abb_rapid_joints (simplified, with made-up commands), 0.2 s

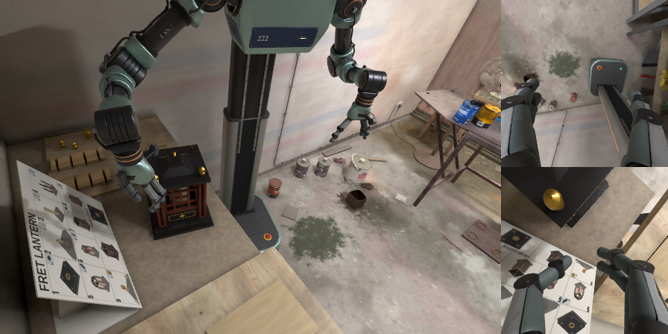R joints 8 52 91 57 -98 -46, 446 -486 1095, 1 9 -100, 67 74 8, 36, tips 0 -27 145, 12 26 146, -12 26 146. L joints -26 26 137 25 -107 110, 270 285 1056, 0 0 -100, 0 -100 0, 126, tips 0 75 145, 12 -74 147, -12 -74 147. Torso joints 945. Base. Camera 963 -456 1669, -67 32 -67, 34 93 11
T_ROB_R: MoveAbsJ [7.6,51.7,91.5,57.2,-97.6,-46.2], v10, fine, tool0;
T_ROB_R: g_MoveTo 36.3;
T_ROB_R: Set_thumb [0.0,-27.2,145.2];
T_ROB_R: Set_index [11.5,26.2,146.4];
T_ROB_R: Set_middle [-11.5,26.2,146.3];
T_ROB_L: MoveAbsJ [-25.5,26.1,137.1,24.6,-107.5,109.6], v10, fine, tool0;
T_ROB_L: g_MoveTo 126.1;
T_ROB_L: Set_thumb [0.0,75.1,145.4];
T_ROB_L: Set_index [11.5,-74.1,146.5];
T_ROB_L: Set_middle [-11.5,-74.1,146.5];
Set_torso [944.8];
Set_base [0.0,0.0,0.0];

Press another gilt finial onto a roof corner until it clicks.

T_ROB_R: MoveAbsJ [-0.2,56.9,86.3,62.5,-88.1,-60.1], v400, fine, tool0;
T_ROB_R: g_MoveTo 36.6;
T_ROB_R: Set_index [11.5,26.7,146.3];
T_ROB_R: Set_middle [-11.5,26.1,146.1];
T_ROB_L: MoveAbsJ [-25.3,26.0,136.9,24.6,-107.6,109.5], v10, fine, tool0;
